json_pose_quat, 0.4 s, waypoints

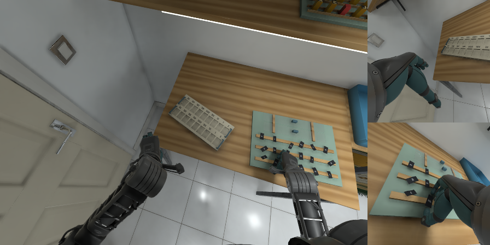R 205 -473 10, 1 0 -100, 64 -77 0, 30, tips 16 16 107, 16 78 107, 6 43 74, -10 40 66. L 368 47 179, 0 0 -100, -100 0 0, 96, tips 15 12 123, 21 -106 124, 4 -106 125, -13 -107 122. Base. Head -15 66. Camera 217 -16 756, 39 -11 -92, -27 -96 0
{"right": {"position": [0.205, -0.473, 0.010], "rotation": [0.001, -0.940, -0.342, -0.003], "gripper": 0.030, "thumb": [0.016, 0.016, 0.107], "index": [0.016, 0.078, 0.107], "middle": [0.006, 0.043, 0.074], "ring": [-0.010, 0.040, 0.066]}, "left": {"position": [0.368, 0.047, 0.179], "rotation": [0.000, -0.707, 0.707, 0.000], "gripper": 0.096, "thumb": [0.015, 0.012, 0.123], "index": [0.021, -0.106, 0.124], "middle": [0.004, -0.106, 0.125], "ring": [-0.013, -0.107, 0.122]}, "base": [0.000, 0.000, 0.000], "head": [-0.269, 1.160]}

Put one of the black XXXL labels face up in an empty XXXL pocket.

{"right": {"position": [0.205, -0.473, 0.011], "gripper": 0.023, "thumb": [0.016, 0.021, 0.106], "index": [0.016, 0.073, 0.107]}}
